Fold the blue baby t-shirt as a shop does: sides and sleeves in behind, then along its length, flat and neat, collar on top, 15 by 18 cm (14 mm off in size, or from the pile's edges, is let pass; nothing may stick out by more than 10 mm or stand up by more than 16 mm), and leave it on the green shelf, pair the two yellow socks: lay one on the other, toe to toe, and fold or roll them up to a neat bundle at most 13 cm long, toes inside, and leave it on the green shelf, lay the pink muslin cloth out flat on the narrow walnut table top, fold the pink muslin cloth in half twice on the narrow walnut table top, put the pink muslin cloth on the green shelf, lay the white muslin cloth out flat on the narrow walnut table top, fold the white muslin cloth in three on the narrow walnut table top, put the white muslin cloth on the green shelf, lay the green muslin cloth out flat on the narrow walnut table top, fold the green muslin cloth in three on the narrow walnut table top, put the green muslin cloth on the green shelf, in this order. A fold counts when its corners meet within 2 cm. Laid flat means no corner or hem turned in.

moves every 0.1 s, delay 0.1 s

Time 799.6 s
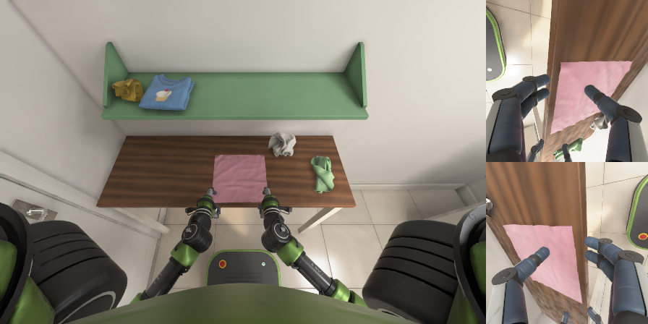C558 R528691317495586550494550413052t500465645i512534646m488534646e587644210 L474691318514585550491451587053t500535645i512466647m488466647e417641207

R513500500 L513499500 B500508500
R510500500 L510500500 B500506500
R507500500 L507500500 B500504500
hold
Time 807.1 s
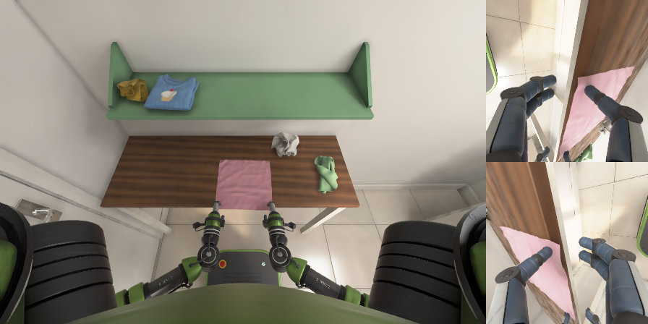C558 R530705311492576565496565424039t500468645i512525647m488523647e602641221 L474705310505576565493435576043t500536645i512477647m488475647e404642219

R499499503513500500500m500494500 L500500503513499499500i500506500m500505500
R499499503513500500500i500495500m500494500 L500500503513499499500i500506500m500505500
R500499502513500500500i500494500m500494500 L500499502513499500500i500506499m500505500
R500499502513501500500m500494500 L500499502513500500500i500506500m500505500
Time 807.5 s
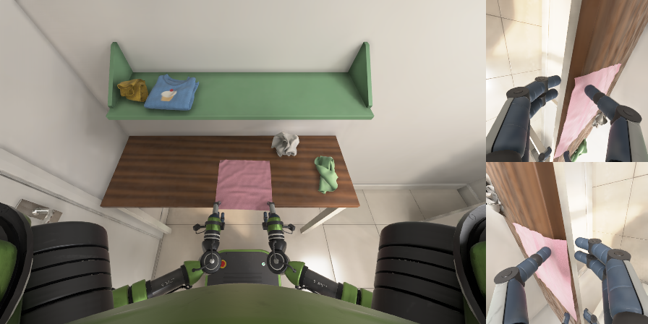C558 R530705313492566575495575434034t500467646i512519647m488517647e602642226 L474705311505566575492425566037t500536646i512484647m488480647e404643224

R500499502512501500500i500495500m500494500 L500498502512500500500i500506500m500505500
R500498502i500494500m500494500 L500498502i500505500m500505500
R500497502i500494500m500494500 L500497501i500506500m500505500
R500496501502500500500i500494500m500494500 L500496501i500506500m500505500
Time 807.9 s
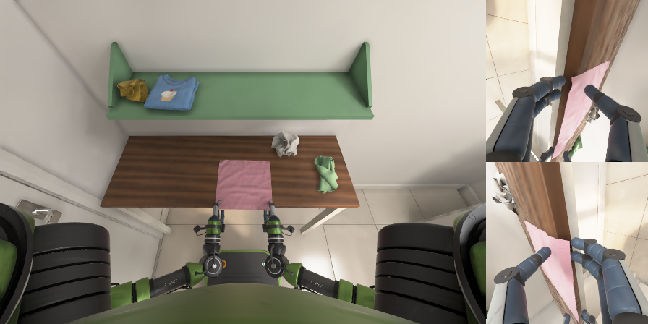C558 R530704313493558581495581442027t500467646i512513647m488510647e602643229 L474704312505558582492419558031t500536646i512490647m488486647e404644226

R500496500i500494500m500494500 L500496501i500506500m500505500
R500496500i500494500m500495500 L499496501m500505500
R501496501i500494500m500493500 L499496501m500506500
R501496501i500494499m500495499 L499496500m500506500
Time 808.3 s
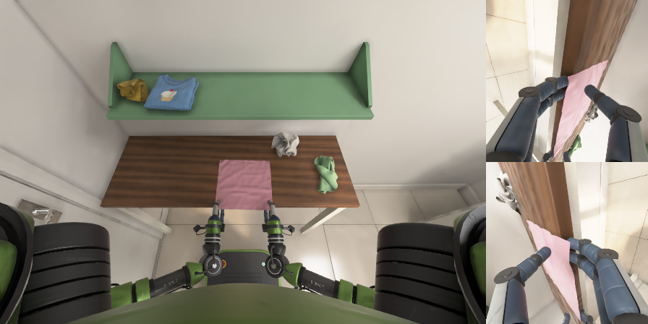C558 R530703314493557582495582443021t500467646i512506647m488504647e602643228 L474703313505557582492419558025t500536646i512496647m488491647e404644226

R501496501i500494499m500496499 L500496500t500496499i500502499m500502499
Rt500504499i500497498m500497498 Lt500488497i500509496m500506496
Rt500507499i500497499m500495498 Lt500495500i500504500m500506500
Ri500498499 Lt500496501m500503501
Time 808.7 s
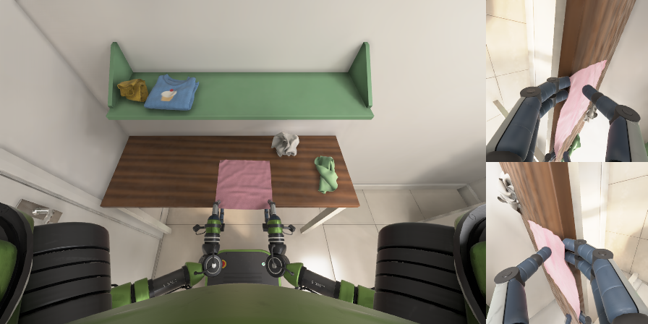C558 R530702314493557582495582443014t500470645i512501645m488501647e602643228 L474702313504558582492419558012t500528644i512500645m488497645e404643225

Rt500505499m500495498 Lt500498501i500497501m500501502
Rt500503499i500497499 Lt500496500m500502500
Rt500503499 Lt500495500
Rt500502500 Lt500495500
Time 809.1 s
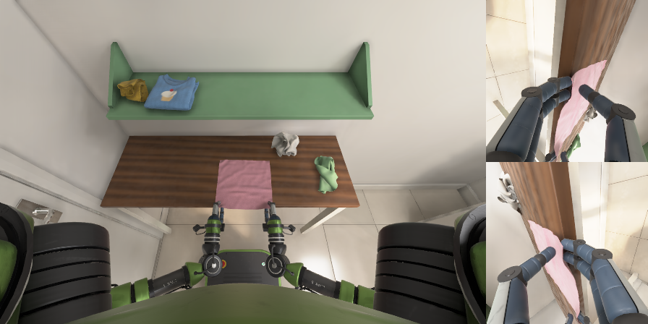C558 R530702314493557582495582442007t500475644i512499645m488500646e602643228 L474702313504557582492419558010t500525645i512498646m488499647e404643225

Lt500495500m500501500
Ri500499500 Lt500495500m500501500
Rt500501500 Lt500495500m500500499
Ri500499500 Lt500495500m500500499
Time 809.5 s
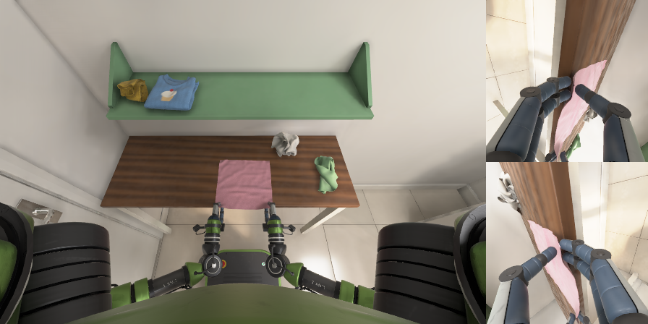C558 R530702314493557582495582443004t500476644i512498645m488497645e602643228 L474702313505557582492419558004t500520645i512497646m488499647e404643225

Rt500502500i500498500m500498499 Lt500495500m500500499
Rt500499501i500503502m500503502 Lt500495500m500499500
Rt500502501i500503502 Lt500495500m500499501
Rt500502501 Lt500495500
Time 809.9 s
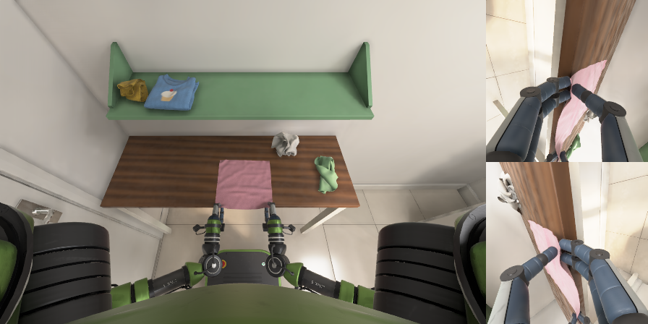C558 R530702314493557582495582443004t500477645i512497645m488498646e602643227 L474702313505557582492419558000t500514645i512497646m488499646e404643225

Rt500503501 Lt500495500
Rt500504500m500501500 Lt500495500
Rt500504500 Lt500495500
Rt500505500 Lt500494499
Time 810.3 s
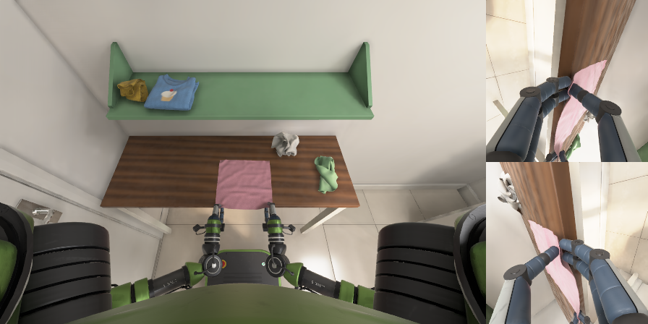C558 R530702314493557582495582443000t500482645i512498645m488499646e602643228 L474702313505557582492419558000t500510646i512496647m488497647e404643225

Rt500505500 Lt500494499
Rt500505500 Lt500493497i500505498m500506497
Rt500505500 Lt500485492i500512494m500513493
Rt500505500 Lt500478487i500519491m500520490
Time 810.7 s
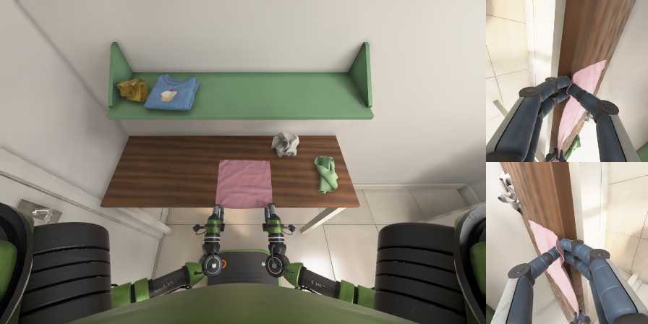C558 R530702314493557582495582443000t500485646i512498646m488500646e602643228 L474702313505557582492419558000t500508646i512496647m488497647e404643225

Rt500506500 Lt500477486i500519490m500520489
Rt500504499
Rt500510496i500495498m500493497
Rt500519490i500489494m500487493
Rt500524487i500484491m500482490
Rt500523487
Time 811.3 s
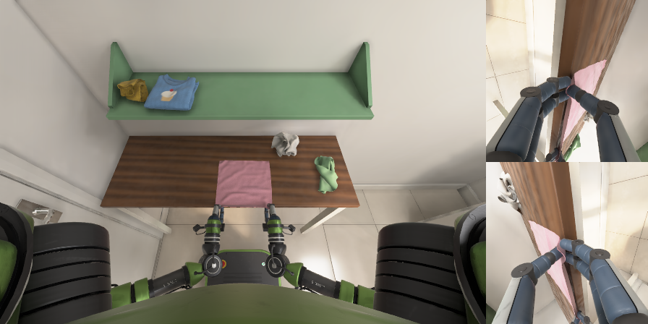C558 R530702314493557582495582443000t500490644i512497645m488498646e602643228 L474702313505557582492419558000t500507645i512497646m488499646e404643225

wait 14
R500497500499500500500 L500498500
R500495500498500500500 L500495500498500500500
R500490501496500500500 L499491501497500500500
R500487501495500500500 L499486502495500500500
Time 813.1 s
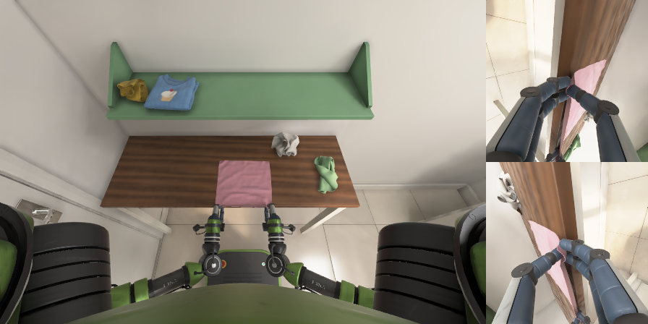C558 R530700314493559581495581441000t500490644i512497645m488498646e602642227 L474701313505559581492420559000t500507645i512497646m488499646e403643225

R501482503492500500500 L499482504493500500500
R501479505490500500500 L500478506490500500500
R501475509487499500500 L500475510487500500500
R501472514486499500500 L500472514485500500500
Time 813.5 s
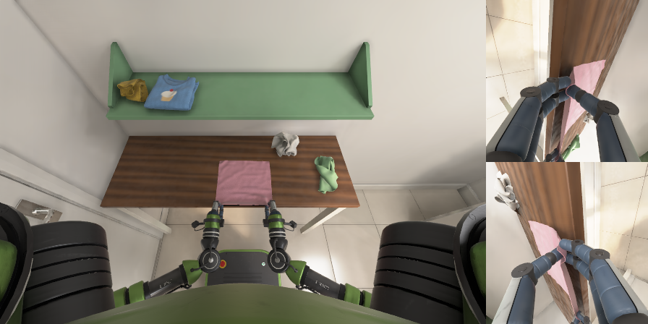C558 R530695315493567574495574433000t500490644i512497645m488498646e602641220 L474695314504567575492426567000t500507645i512497646m488499646e404641218

R501472518484499501500 L500472518484501500500
R501472522484499501500 L500472522484501500500
R500474525485500501500t500521489 L500474525485501500500
R500476528486500501500 L500476528486500499500
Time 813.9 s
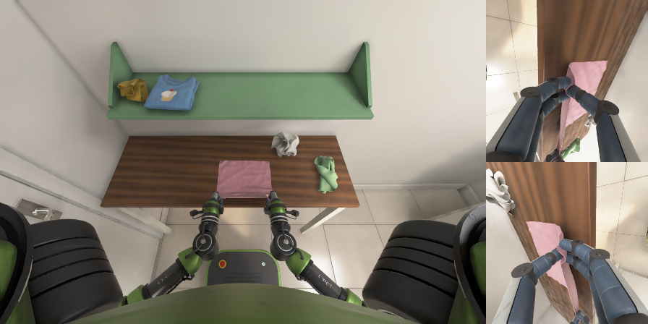C558 R530686322493580560495560420000t500490644i512497645m488498646e591642211 L474686321505580560492441580000t500507645i512497646m488499646e414643210

R500479530486500501500 L500479530486500499500
R500481531485500501500 L500481532485500499500
R500485532485500500500 L501485533485500500500
R500488533485499500500 L501489533485500500500
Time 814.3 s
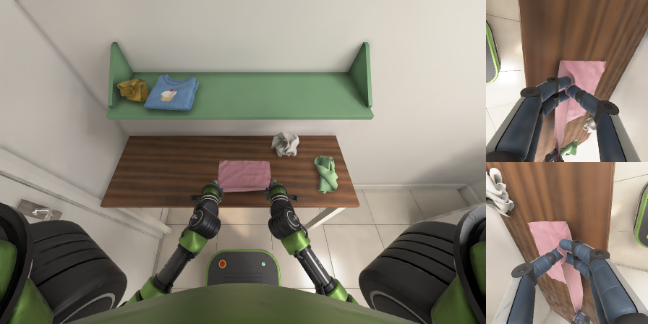C558 R530681331493587548494548412000t500490644i512497645m488498646e577648215 L474681330506587548491452588000t500507645i512497646m488499646e428649214

R500494533485499500500 L501494533485500500500
R500497533485500501500 L501497533485500500500
R500500533485500501500 L501500534485500500500
R501501534485500500500 L501502534485500500500
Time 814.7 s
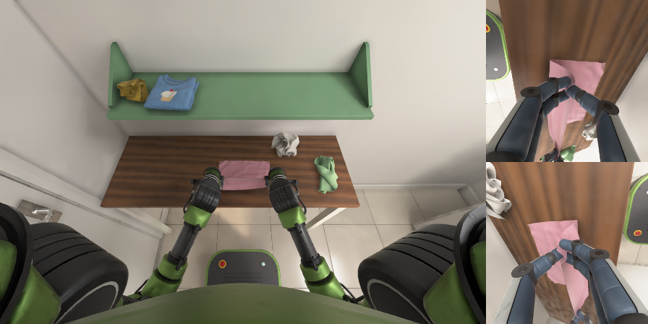C558 R530680341492594533495533406000t500490644i512497645m488498646e565654228 L474680340506594533491467594000t500507645i512498646m488499646e440654227

R501503533485500500500 L501503534485500499500
R501504532485500500500 L500503533485500499500
R500505531484501500500 L500505532484500500500
R500507530484501500500 L500507530484500500500
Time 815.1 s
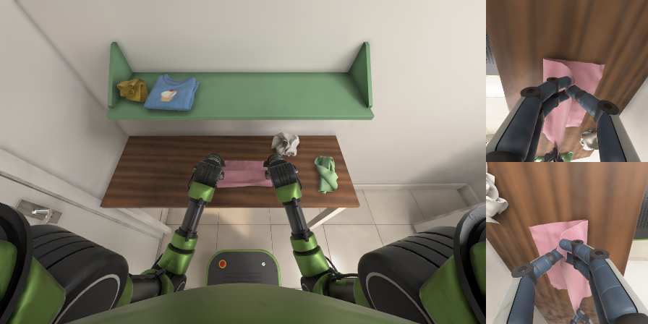C558 R530682351493598517495517402000t500490644i512497645m488498646e558656245 L474682350507598517490484598000t500507645i512498646m488499646e447656245

R501509529483501500500 L500510529484499500500
R501512528483500500500 L500512528484499500500
R501513527483500500500 L500513527483499500500
R500514526484500500500 L501514526483500500500
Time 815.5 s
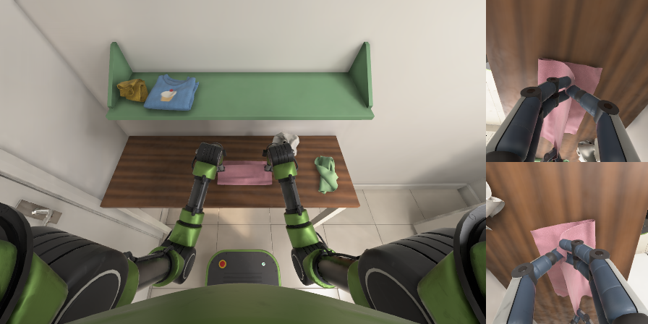C558 R530686359493600498494498400000t500490644i512497645m488498646e553655263 L474686359507600499490502599000t500507645i512498646m488499646e451655261

R500515524484501500500 L501514525483500500500
R501515523484501500500 L500515523484500500500
R501514520484501500500 L500514521485499501500
R501513518486501500500 L500513518486499500500
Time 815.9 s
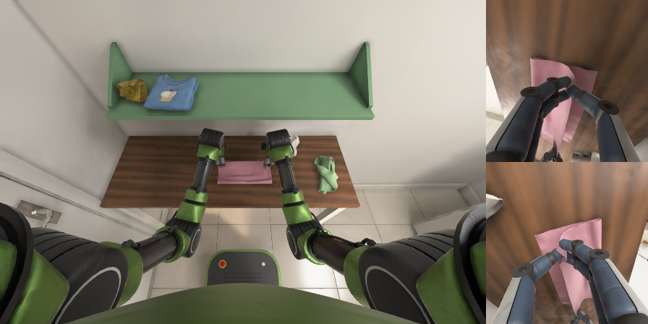C559 R533691368493598480492480402000t500490644i512497645m488498646e552651279 L477691368507598480491520597000t500507645i512498646m488499646e456650279

R500511515488500500500 L500511515488499500500
R500509512490500500500 L500510512490500500500
R500507508493500500500 L500507508493500500500
R500505505495500500500 L500505505495500500500
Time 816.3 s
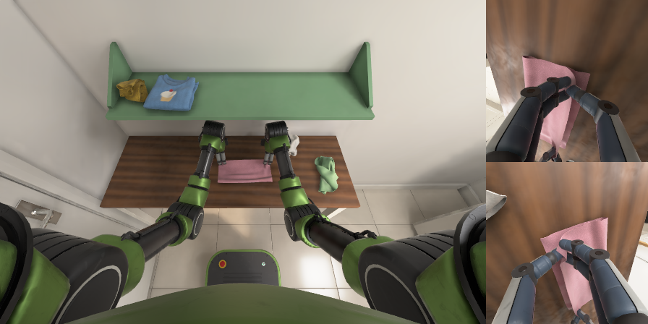C559 R533694372493594468492467406000t500490644i512497645m488498646e551646289 L477694372507594468490533594000t500507645i512498646m488499646e457646289

hold
hold
hold
hold
hold
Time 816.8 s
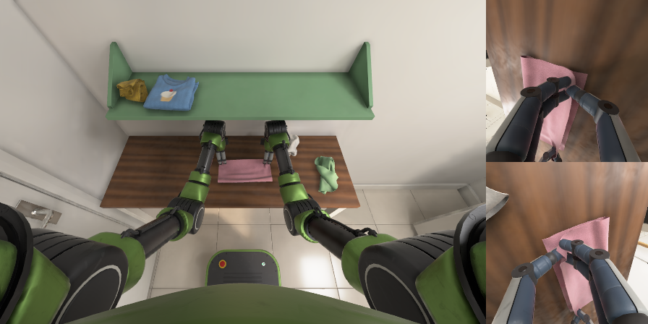C559 R533695373493594466492465407000t500490644i512497645m488498646e551645291 L477695373508594466490535593000t500507645i512498646m488499646e458645291

hold
hold
L499499499
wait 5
R501500500 L500500499
R501501501 L500501500
R501502502 L500502502
R500503503 L500503503
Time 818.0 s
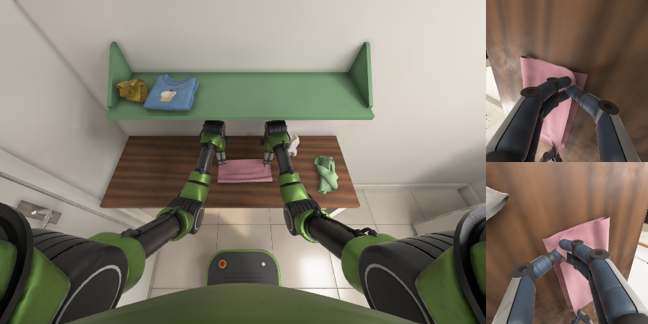C559 R533695373493594466492465407000t500490644i512497645m488498646e551645291 L477695373508594466490535593000t500507645i512498646m488499646e458645291

R500504504 L500504504
R500504504 L500504504
R500503503 L500503504
R501502502 L500503503
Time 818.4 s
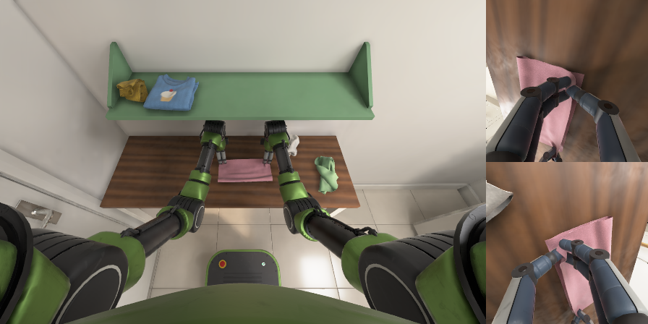C559 R533697375493594466492465407000t500490644i512497645m488498646e551644292 L477697375508594466490535593000t500507645i512498646m488499646e458644293

hold
hold
R500500499
hold
hold
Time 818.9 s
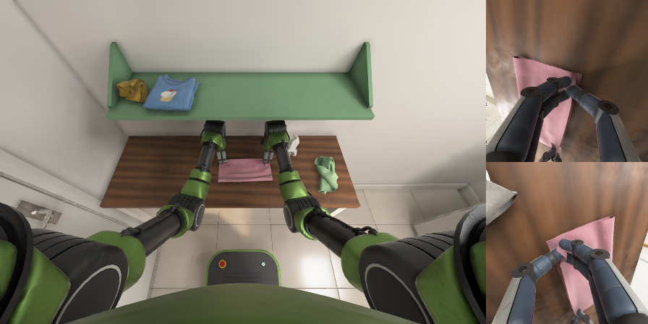C559 R533697375493594466492465407000t500490644i512497645m488498646e551644293 L477697376508594466490535593000t500507645i512498646m488499646e458643293

hold
hold
R500499498
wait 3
R500498499 L500498499
R500497499501500500500t500516491i500491494m500490493 L500497499501500500500t500484491i500512493m500513493
R500496500502500500500t500502497i500508499m500507499 L500496500t500500497i500496498m500496498
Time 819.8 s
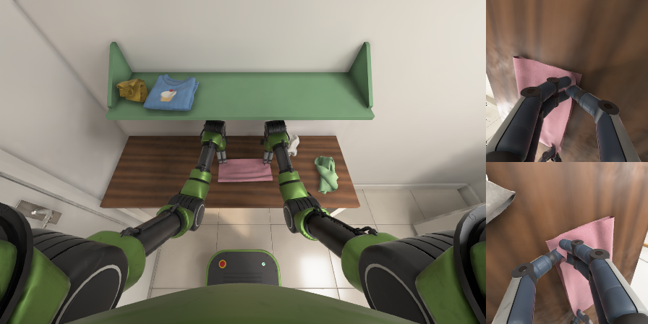C559 R533697375493594466492465407000t500490644i512497645m488498646e551644292 L477697376508594466490535593000t500507645i512498646m488499646e458644293

R500496500t500488501i500522502m500522501 L500496500502500501500t500515500i500481500m500485500
R500496500502501500500t500483502i500527502m500520501 L499496500t500517501i500483500m500479501
R500496500502501500500t500482502i500524502m500523501 L500496500502500500500t500520502i500479501m500477501
R500496500t500491501i500513501m500512501 L500496500502500500500t500510501i500489501m500486501
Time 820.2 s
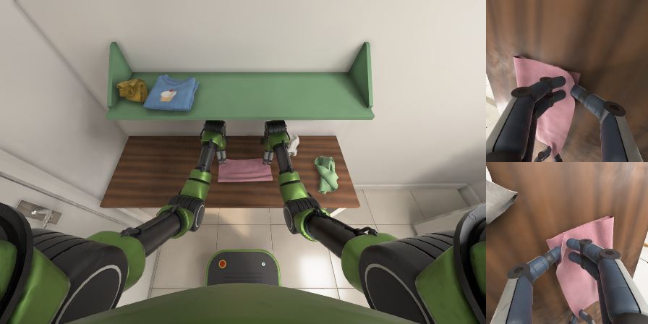C559 R533696375493594468492467406020t500479645i512517646m488515646e551645292 L477696376507594468490533594019t500519645i512483646m488484646e458644292

R500496500502500500500i500505500 L500497500502500500500m500494500
R500496500502500500500t500501500 L500497500502500500500i500499500
R500496500502500500500t500501500i500499500 L500496500502500500500t500499500
R500496500503500500500 L500496499503500500500
